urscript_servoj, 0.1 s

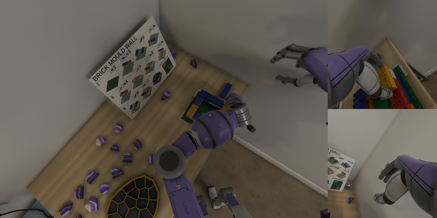R joints 146 58 -85 125 56 -68 66, 541 -139 398, 57 10 -82, 80 15 58, 39, tips 15 20 124, 24 74 125, 6 74 126, -10 40 66. L joints 109 12 -88 90 52 -63 31, 555 -110 73, 16 13 -98, -65 76 0, 57, tips 15 -8 124, 23 -80 125, 6 -80 125, -10 -43 56. Torso joints 408. Base. Camera 372 239 769, 35 -7 -94, -26 -97 -2
servoj([2.5505, 1.0140, -1.4827, 2.1793, 0.9701, -1.1868, 1.1486]) # right
rq_move(151) # right
set_thumb([0.015, 0.020, 0.124]) # right
set_index([0.024, 0.074, 0.125]) # right
set_middle([0.006, 0.074, 0.126]) # right
set_ring([-0.010, 0.040, 0.066]) # right
servoj([1.9000, 0.2100, -1.5364, 1.5643, 0.9149, -1.0930, 0.5432]) # left
rq_move(103) # left
set_thumb([0.015, -0.008, 0.124]) # left
set_index([0.023, -0.080, 0.125]) # left
set_middle([0.006, -0.080, 0.125]) # left
set_ring([-0.010, -0.043, 0.056]) # left
set_torso([0.408])
set_base([0.000, 0.000, 0.0000])

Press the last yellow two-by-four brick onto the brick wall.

set_index([0.023, 0.075, 0.125]) # right
servoj([1.8966, 0.2100, -1.5375, 1.5586, 0.9136, -1.0880, 0.5395]) # left
rq_move(141) # left
set_thumb([0.017, -0.047, 0.116]) # left
set_index([0.022, -0.060, 0.122]) # left
set_middle([0.006, -0.061, 0.120]) # left
set_base([0.000, 0.000, 0.0001])
